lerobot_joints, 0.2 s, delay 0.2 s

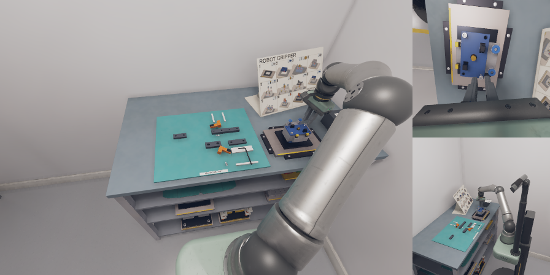R joints 53 43 21 73 -16 66 -131, 516 -404 119, 0 0 -100, 98 18 0, 15. Torso joints 532. Base. Head -9 49. Camera 10 138 661, 65 -10 -75, -15 -99 0
{"j1.pos": 52.8, "j2.pos": 43.4, "j3.pos": 21.4, "j4.pos": 73.2, "j5.pos": -16.0, "j6.pos": 66.3, "j7.pos": -131.0, "grip.pos": 14, "t1.pos": 531.7, "forward.pos": 0.0, "left.pos": 0.0, "turn_left.pos": 0.0, "pan.pos": -8.7, "tilt.pos": 48.7}

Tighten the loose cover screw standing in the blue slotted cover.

{"j1.pos": 56.2, "j2.pos": 45.4, "j3.pos": 27.2, "j4.pos": 74.2, "j5.pos": -21.2, "j6.pos": 65.2, "j7.pos": -156.9, "grip.pos": 14, "t1.pos": 531.7, "forward.pos": 0.0, "left.pos": 0.1, "turn_left.pos": 0.0, "pan.pos": -8.8, "tilt.pos": 48.7}
